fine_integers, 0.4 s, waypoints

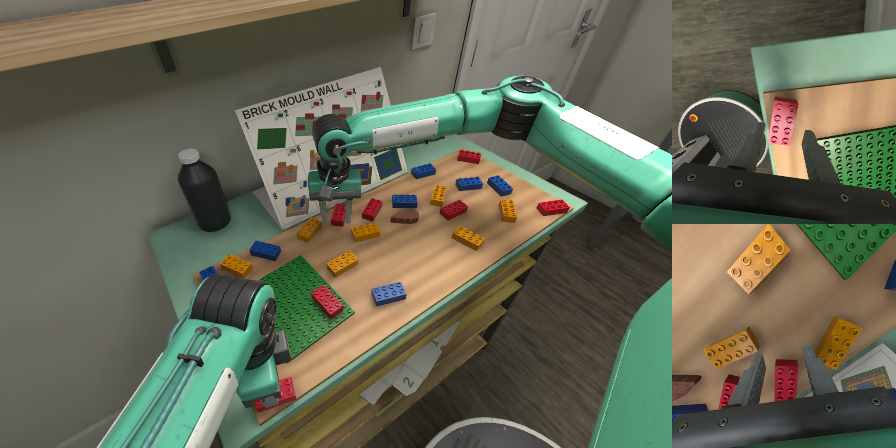R 684 -100 61, -1 1 -100, 73 69 0, 44. L 513 249 69, 0 0 -100, 85 -52 0, 44. Camera 287 315 600, 50 -52 -70, -74 -67 -4
68353,-10013,6098,-12330,-28712,-52,4433,51315,24939,6911,27409,15334,4,4356

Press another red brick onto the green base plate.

71693,-14597,5668,-15364,-27308,-81,4432,51327,24933,6907,27421,15336,12,4356
